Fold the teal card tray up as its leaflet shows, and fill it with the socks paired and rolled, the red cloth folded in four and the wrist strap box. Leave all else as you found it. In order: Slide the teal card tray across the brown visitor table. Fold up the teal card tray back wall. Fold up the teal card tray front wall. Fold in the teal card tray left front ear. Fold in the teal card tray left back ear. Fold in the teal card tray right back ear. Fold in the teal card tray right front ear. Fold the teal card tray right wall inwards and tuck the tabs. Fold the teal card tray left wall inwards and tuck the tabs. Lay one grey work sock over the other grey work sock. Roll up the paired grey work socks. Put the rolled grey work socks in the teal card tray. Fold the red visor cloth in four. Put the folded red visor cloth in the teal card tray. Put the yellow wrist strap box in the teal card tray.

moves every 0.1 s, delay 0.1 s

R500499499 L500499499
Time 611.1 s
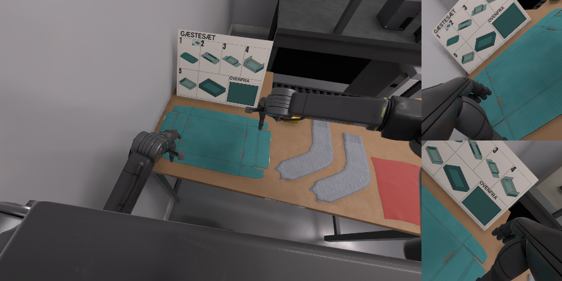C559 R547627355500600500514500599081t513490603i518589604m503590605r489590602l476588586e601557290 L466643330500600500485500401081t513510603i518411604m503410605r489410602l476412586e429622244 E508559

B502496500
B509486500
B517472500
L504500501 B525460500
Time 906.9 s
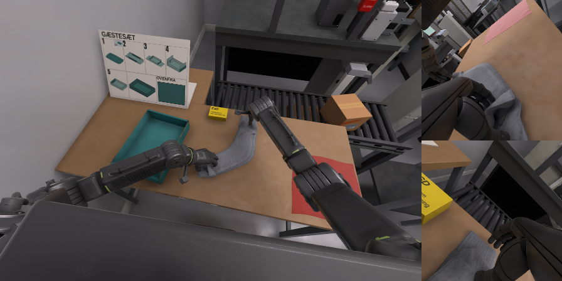C559 R545656375500600499522501598047t513510604i518569605m503569606r489569602l477571592e566604282 L496663319505600502407505464049t513492605i518430605m503430606r490429603l477427592e409607274 E508559

L504501501t500496500i500505500m500506500r500505500l499503500
L504501501i500505500m500506500r500505500l499504500
L505501500t500496500i500505500m500506500r500506499
L505501500t500496500i500505500m500506500r500506499l500504500
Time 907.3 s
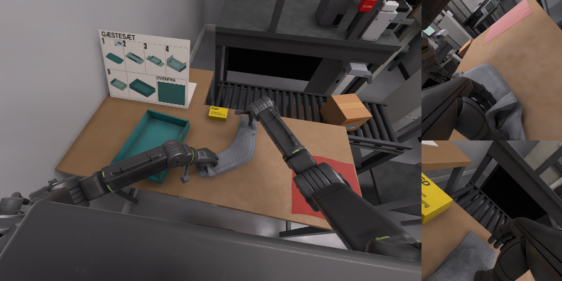C559 R545656375500600499522501598047t513510604i518569605m503569606r489569602l477571592e566604282 L497663320505600502407505464041t512490605i518436605m503436606r490436603l477432592e410607274 E508559

L505502500t500495500i500505500m500506500r500506500l500504500
L504502501t500495500i500505500m500506500l500504500
L504502501t500494500i500505500m500506500r500504500l500504500
L504502500t500494500i500505500m500506500r500505500l500504500
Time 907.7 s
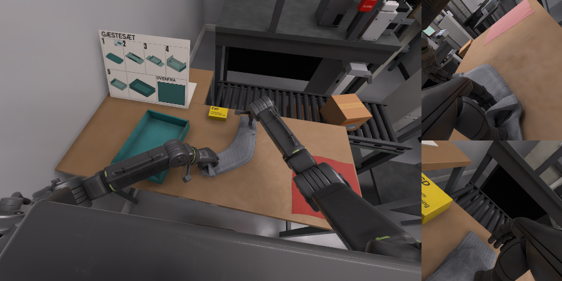C559 R545656375500600499522501598047t513510604i518569605m503569606r489569602l477571592e566604282 L498663320505600502407506464031t512486605i518442605m503442606r490443602l477437592e411608275 E508559

L504502500t500494500i500505500m500506500r500505500l500504500
L504502500t501494500i500505500m500506500r500505500l500505500
L504502500t501493500i500505500m500506500r500505500l500505500
L504502500t501493500i500505500m500506500r500505500l500506500
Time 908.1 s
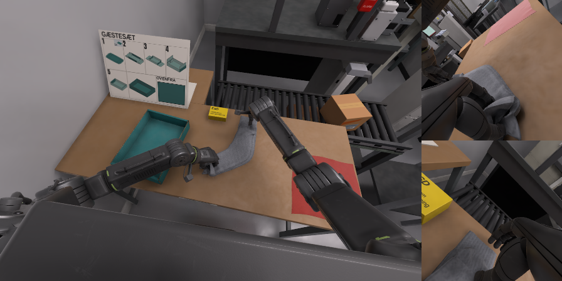C559 R545656375500600499522501598047t513510604i518569605m503569606r489569602l477571592e566604282 L499663321505600502407506464019t512480605i518448605m503449606r490448602l477442592e412608275 E508559

L504502500t500493500i500505500m500506500r500505500l500506500
L503502500t500493500i500505500m500506500r500505500l500506500
Lt500493499i500506500m500505500r500505500l500506500
Lt500492499i500506499m500506499r500505500l500506500
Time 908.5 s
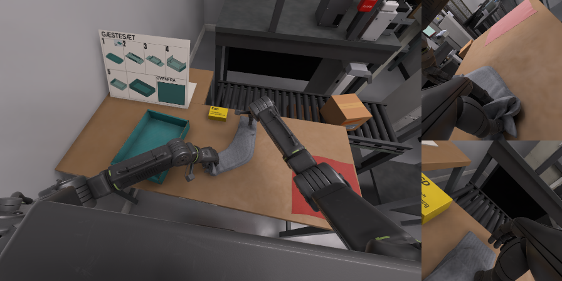C559 R545656375500600499522501598047t513510604i518569605m503569606r489569602l477571592e566604282 L501663321506600502407506464008t512475605i518453606m503455606r490453602l477448592e413609276 E508559

L500502499t500491499i500507498r500506500l500506500
Lt501495499i500503499m500501499l500507500
Lt502479492i499510496m501505497
Lt505465482i497519491m501510495
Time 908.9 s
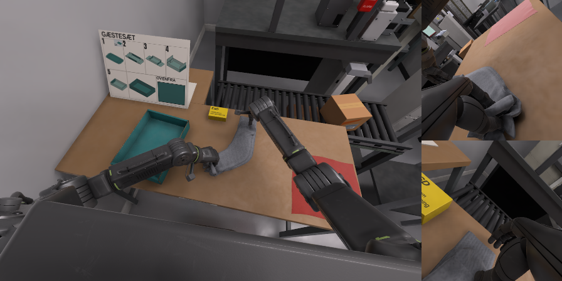C559 R545656375500600499522501598047t513510604i518569605m503569606r489569602l477571592e566604282 L501663321505600502407506464002t512472606i518457606m503459606r490460603l476457592e413609276 E508559

Lt507457473i497524487m501513493
hold
hold
hold
Li497524487
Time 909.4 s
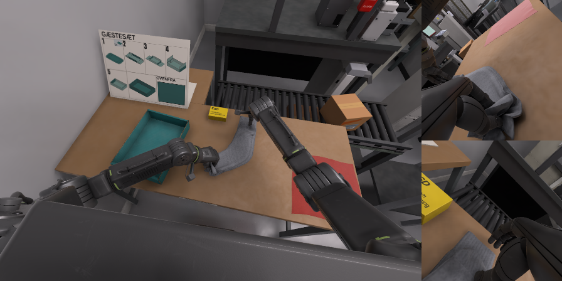C559 R545656375500600499522501598047t513510604i518569605m503569606r489569602l477571592e566604282 L501663321505600502407506464000t512470605i518458606m504459605r490461603l477460592e413609276 E508559

Lm501513493
R504497497501499500500 L500501499499500502500
R508494493502498500500 L500501499498500504500t507457473i497524486
R516489488503497500500 L501500499497500507500
R522485483504495499500 L502498499497500509500
R528481480505494499500 L502497500496500511500
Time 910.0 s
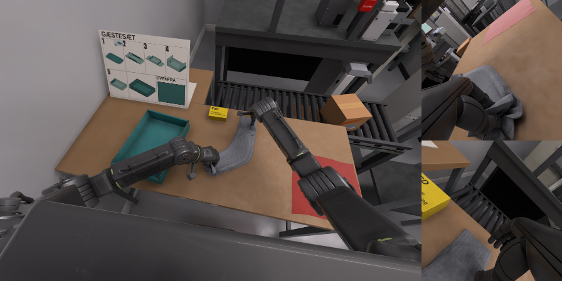C559 R548654373500600501520499598047t513510604i518569605m503569606r489569602l477571592e569605280 L501663321501600501407502464000t512470605i518458605m503459605r490461603l477460592e414609277 E508559

R530480478505494499500 L503496500495500513500
R532480476505493499500 L503496500495500514500m502514492
R532482474505492500500e541498471 L504495500495500514500
R532486472505490500500 L503496500495500514500
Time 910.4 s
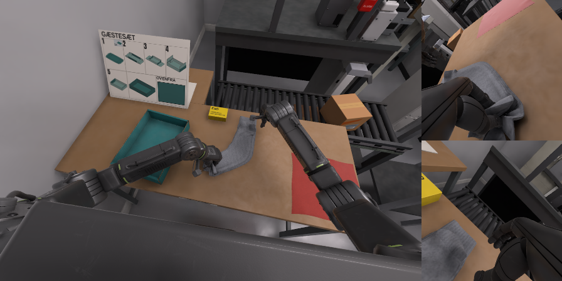C559 R557648367501600507513493599047t513510604i518569605m503569606r489569602l477571592e579607272 L501662321489599496407488464000t512470605i518458605m503459606r490461603l477460592e418609280 E508559

R532490470504489500500 L504496500495500514500e521495521
R531493469504487500500 L504497500494500515500e520491526
R531495468504487500500 L504496501494500515500e520487530
R531496467504486501500 L503497501494500515500e520485531
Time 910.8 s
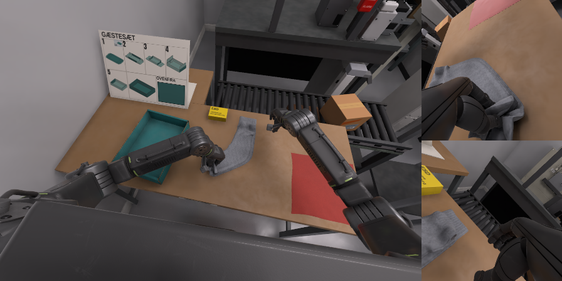C559 R566645359500599512502488599047t513510604i518569605m503569606r489569602l477571592e592606262 L502661321474596490410472465000t512470605i518458605m503459606r490461603l477460592e424608286 E508559

R531496467505486501500 L503497501495500515500e521483531
R531496467505486501500 L503498501495500515500e522482530
R531496468505486501500 L503498501495500514500e523481529
R527496472504488500500 L503499501494500514500e525480528
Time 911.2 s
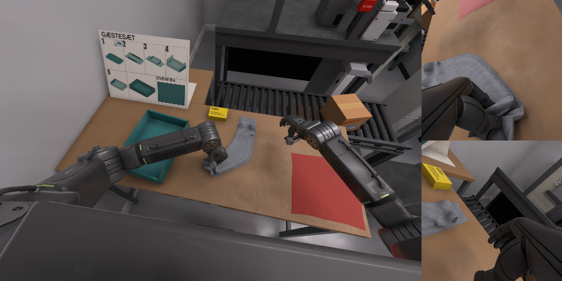C559 R576644350498599517488483598047t513510604i518569605m503569606r489569602l477571592e604601250 L502660321459590485416457468000t512470605i518458605m503459606r490461603l477460592e430604295 E508559

R522497477503491500500 L504499501494500514500e526477529
R514498484502494500500 L503499501494500514500e528473530
R508498491 L503499501495500514500e529471529
L502499501495500515500e531470527
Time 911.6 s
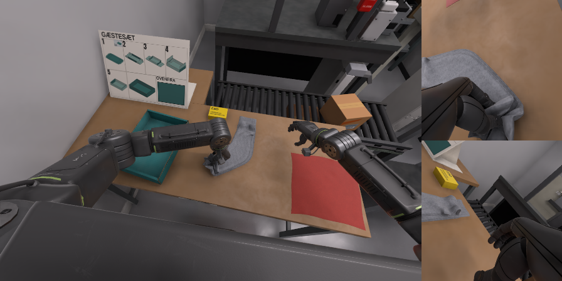C559 R582644343496598520478480595047t513510604i518569605m503569606r489569602l477571592e612594243 L503660322447582479423443471000t512470605i518458605m503459606r490461603l477460592e437597304 E508559

L502500501495500515500e534471523
L502500501494500515500e535473519
L503500501494500514500e538474516
L503500501495500514500e539476512
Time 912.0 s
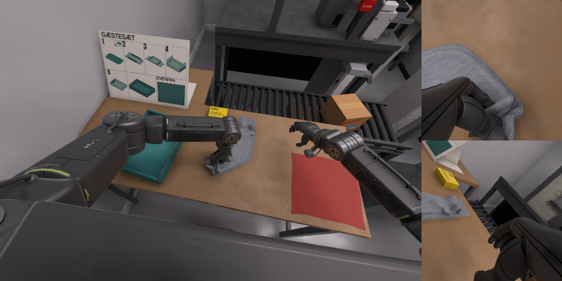C559 R583643342495598520477480595047t513510604i518569605m503569606r489569602l477571592e614592242 L503660322435571475433430475000t512470605i518458605m503459606r490461603l477460592e446589311 E508559

L503500502495500514500e541477509
L502499502496500512500e537480506
L502499501497500510500
L501499501498500507500e522491500
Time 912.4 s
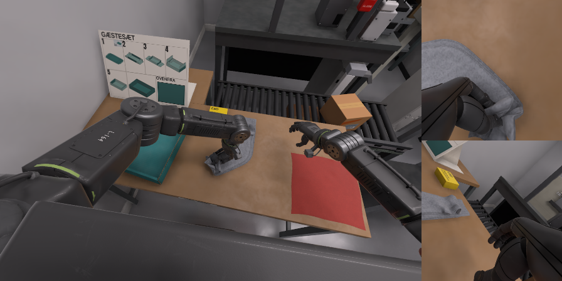C559 R583643342495598520478480595047t513510604i518569605m503569606r489569602l477571592e613592242 L504660322425560471444420479000t512470605i518458605m503459606r490461603l477460592e458582314 E508559

hold
hold
hold
hold
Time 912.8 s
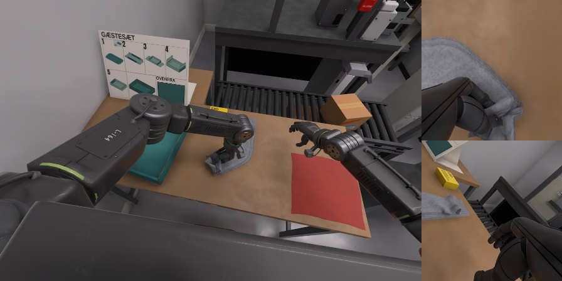C559 R583643342495598520478480595047t513510604i518569605m503569606r489569602l477571592e613593242 L504660323422556471448417480000t512470605i518458605m503459606r490461603l477460592e463579315 E508559

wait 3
L498499498
hold
hold
L498499499
hold
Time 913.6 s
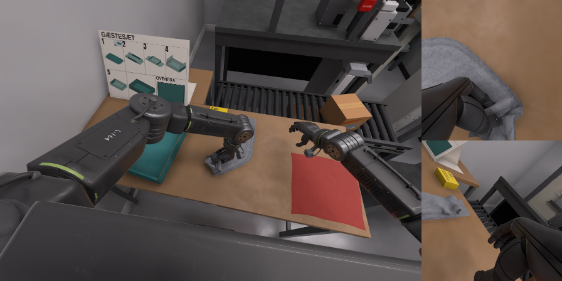C559 R583643342495598520478480595047t513510604i518569605m503569606r489569602l477571592e613592242 L504660322422556471448417480000t512470605i518458605m503459606r490461603l477460592e463579315 E508559

hold
L500500499
L501500500e506497500
L503500500e509496500
L505500501e510498499
L506501502
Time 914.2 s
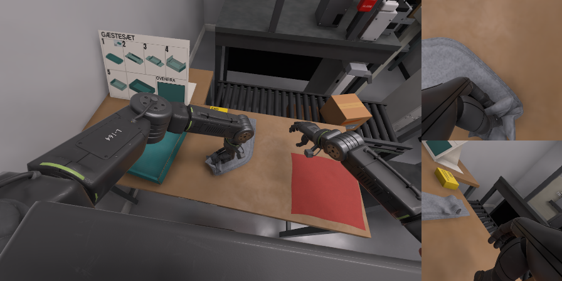C559 R583643342495598520478480595047t513510604i518569605m503569606r489569602l477571592e613593242 L505660322422556471448417480000t512470605i518458605m503459606r490461603l477460592e464579315 E508559

L506501502
L505501502
L503500501
hold
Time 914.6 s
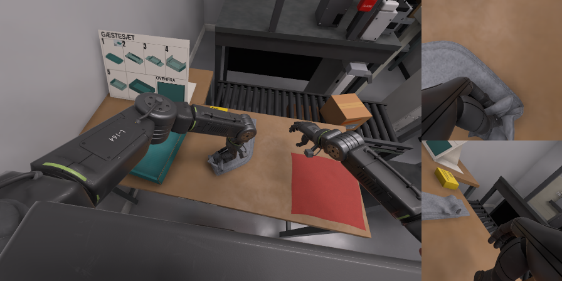C559 R583643342495598520478480595047t513510604i518569605m503569606r489569602l477571592e613592242 L506660323422556471448417480000t512470605i518458605m503459606r490461603l477460592e466579314 E508559

hold
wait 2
L500499500t507460475i497522488m502512493r500499500l500499500
L500498500500500499500t504474487i499510495m501503497r499493501l500497500
L500497500t501497497i500491500m501489499r499486501l498483501
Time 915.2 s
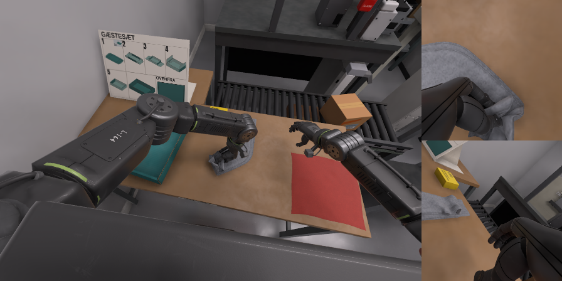C559 R583643342495598520478480595047t513510604i518569605m503569606r489569602l477571592e613592242 L507660324422556471448417480000t512470605i518458605m503459606r490461603l477459592e467579314 E508559

L499496499t500510500i500484501m501487500r499482500l499479500e500493502
L499496499501500499500t500514500i498483499m501486499r500484500l500485499e501491503
L499496499501500498500t500514501m500486500r501493499e501491504
L500497499t500506500i499496499m500488500r501497499l501498499e502491503
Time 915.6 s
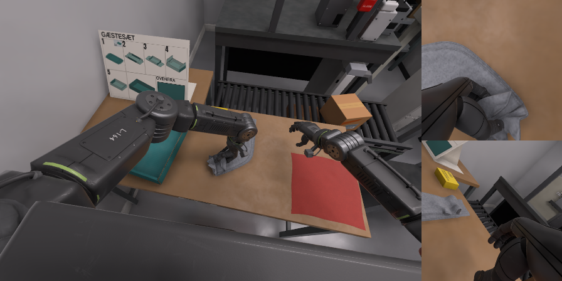C559 R583643343495598520478480595047t513510604i518569605m503569606r489569602l477571592e613593242 L507659324423557471447418480020t513478604i518443605m504447604r489443603l476441592e467578315 E508559

L500497499t500501500m500489501r501499499e502492503
L500497500500500499500m500490501r500499500e502493502
L499497499500500499500
R499499499 Lm500492502
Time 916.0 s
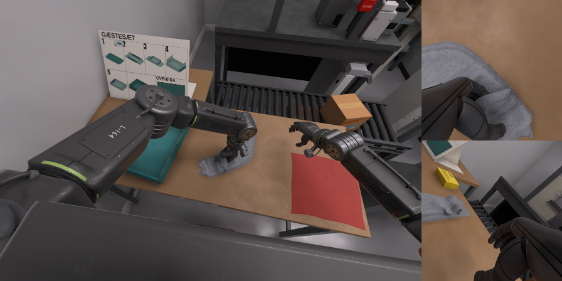C559 R583643343495598520478480595047t513510604i518569605m503569606r489569602l477571592e613593242 L508658324424558471446419479027t513481604i517441605m504441604r490441602l477439591e467575316 E508559

L499499499
Lm500496502
Lm499497502
Lm499498501
Lm499498501
Lm500499501
L500499500501500499500m500499501
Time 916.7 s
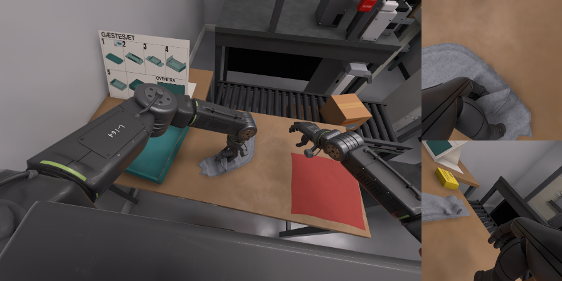C559 R583644342495598520478480595047t513510604i518569605m503569606r489569602l477571592e613593242 L508658324424559471445419479028t513480604i517441605m503438606r489441602l477439591e466574316 E508559

L502497501501500497500m500500501
L505495502502500495500
L508493503502500494500m500501499
L510491503503500492500
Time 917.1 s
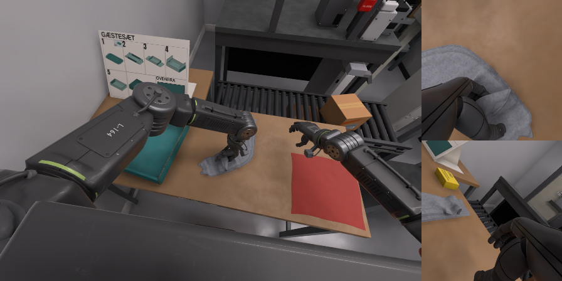C559 R583643342495598520478480595047t513510604i518569605m503569606r489569602l477571592e613593242 L509658324426561472443420479028t513480604i517441605m503439607r489441602l477439591e466574316 E508559

L511490504504500490500m500502499
L509488503505500487500
L506487502506500484500
L503486501507499482500
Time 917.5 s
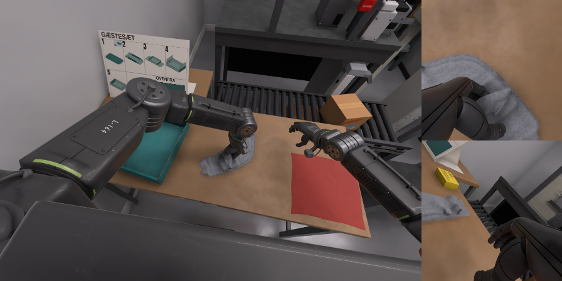C559 R583644342495598520478480595047t513510604i518569605m503569606r489569602l477571592e613593242 L512655325431568474436427476027t513480604i517441605m503441606r489441602l477439591e463571318 E508559

L501486500507499482500
L500486500507500482500
L499487499507500482500
L498487498506500481500e466491503
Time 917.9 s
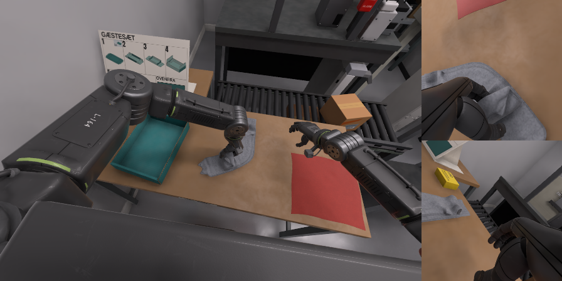C559 R583643342495598520477480595047t513510604i518569605m503569606r489569602l477571592e614593242 L514652326445581480424442471027t513480604i517441605m503441606r489441602l477439591e454568320 E508559

L497487498506500482500
L497488498505500484500
L498491498504500487500
hold
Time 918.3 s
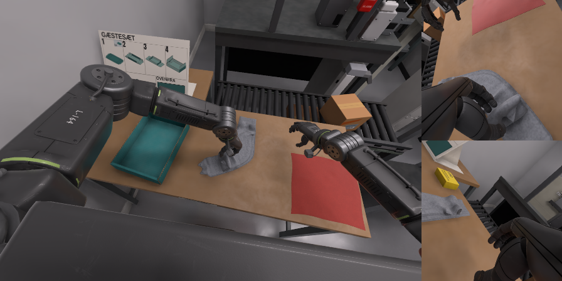C559 R583644342495598520477480595047t513510604i518569605m503569606r489569602l477571592e614593242 L514648326463592486414461467027t513480604i517441605m503441606r489441602l477439591e444566321 E508559

L499497499
hold
hold
hold
hold
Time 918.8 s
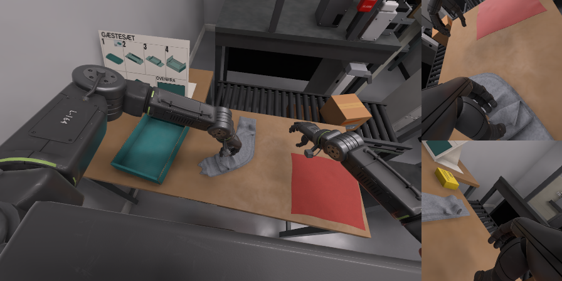C559 R583644342495598520478480595047t513510604i518569605m503569606r489569602l477571592e614593242 L514647326468594488412466467027t513480604i517441605m503441606r489441602l477439591e440566321 E508559

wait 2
L493501498501500497500t500499500i500501500m500501499r500501500l500501500
L487502496503500495500t500495499i500502500m500502499
L477505493504500490500t500499501i500501501m500501500
L470506490505500487500t500494499i500502500m500502500
L466507488506500485500t501486496i500507498m500505499
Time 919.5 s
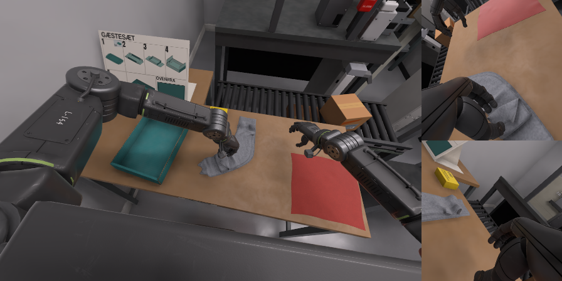C559 R583644342495598520478480595047t513510604i518569605m503569606r489569602l477571592e613593241 L512648326472595490411470466023t513478604i517442605m503442605r490442602l477440591e435566320 E508559

L464508488506500484500t500501500i501500500m501500500
L467510488506500484500i500498500m500499500
L471512489505500485500i500496501m500497501
L476514491505500487500
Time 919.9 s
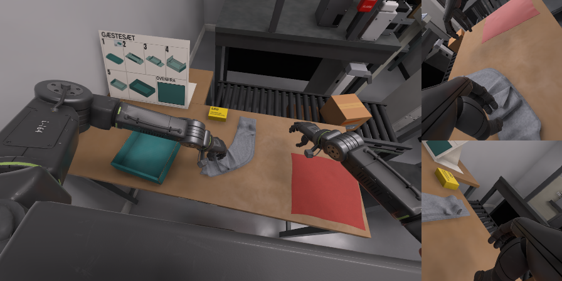C559 R583644342495598520477480595047t513510604i518569605m503569606r489569602l477571592e614593242 L504650323485599495408484465015t513472603i518445605m504444605r490442602l477440591e419570314 E508559

L480515492504500489500
L483516493504500490500
L485516494504500491500
L488516495503500492500
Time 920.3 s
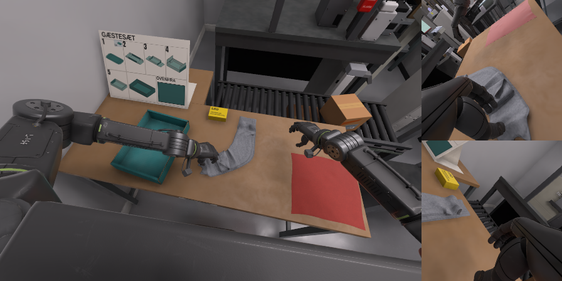C559 R583644342495598520477480595047t513510604i518569605m503569606r489569602l477571592e614593242 L496655321500600500407500464024t513478604i518442605m503442605r490442602l477440591e409576306 E508559

L490515496
L494513497501500496500
L497512498
L498511499
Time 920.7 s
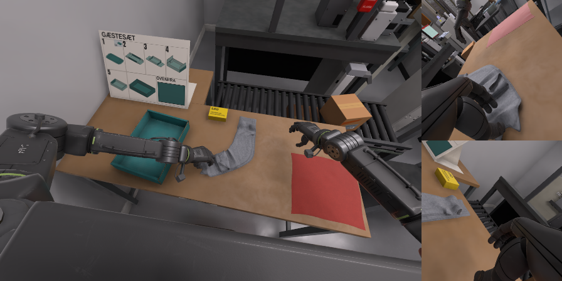C559 R583644342495598520477480595047t513510604i518569605m503569606r489569602l477571592e614593242 L494660320507600503407508464024t513479604i518442605m503442605r490442602l477440591e405580301 E508559

L499510499
L500508499
L500507499
hold
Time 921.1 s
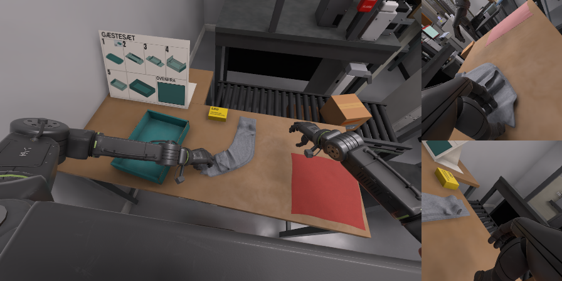C559 R583644342495598520478480595047t513510604i518569605m503569606r489569602l477571592e614593242 L493663319508600503407509464024t513479604i518442605m503442605r490442602l477440591e405582300 E508559

hold
hold
hold
L500502500t500496500i500504500m500505500r500505500l500505500
L502502500500500501500
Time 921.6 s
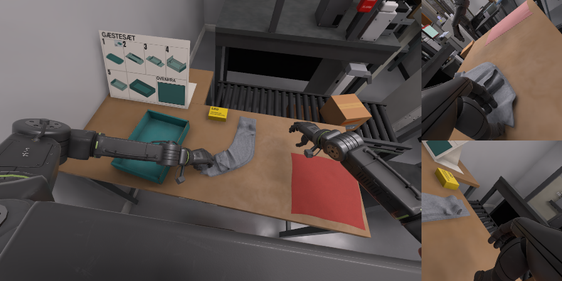C559 R583644343495598520477480595047t513510604i518569605m503569606r489569602l477571592e614593242 L493664320508600503407509464024t513479604i518442605m503442605r490442602l477440591e406582300 E508559

L503502501i500505500m500505500r500506500l500505500
L504502501t500496500i500505500m500505500r500506500l500505500
L504502501500500501500t500496500i500505500m500505500r500506500l500505500
L504501501t500496500i500505500m500505500r500506500l500505500
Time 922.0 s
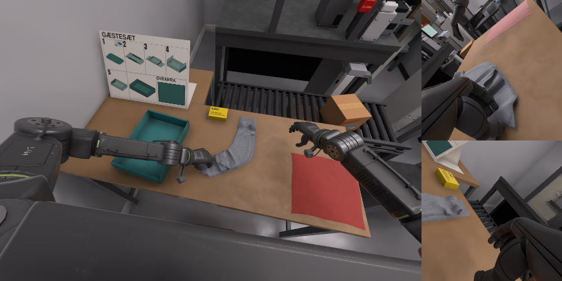C559 R583644343495598520477480595047t513510604i518569605m503569606r489569602l477571592e614593242 L494664320507600503407508464016t513477604i518447605m503448605r489448602l477446592e407582301 E508559

L504501501500500501500t500495500i500505500m500506500r500506500l500505500
L504501501t500495500i500505500m500505500r500506500l500505500
L503501501500500501500t500495500i500505500m500505500r500506500l500505500
L503501500t500495500i500505500m500505500r500506499l500505500
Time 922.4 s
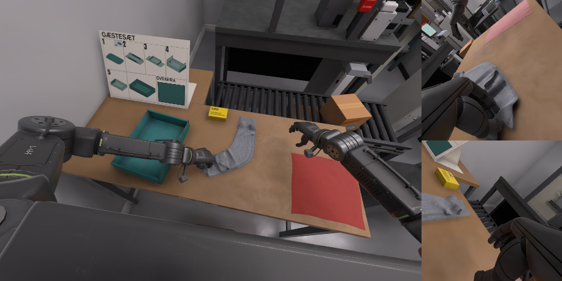C559 R583644343495598520478480595047t513510604i518569605m503569606r489569602l477571592e614593242 L495664320506600503407506464006t513473605i518454605m503455605r489456603l477452592e408582302 E508559

L502501500499500501500t500494500i500505499m500505500l500505500
Lt500494500i500505499m500505500l500505500
Lt500492500i500505499r500501500
Li500502499m500501499
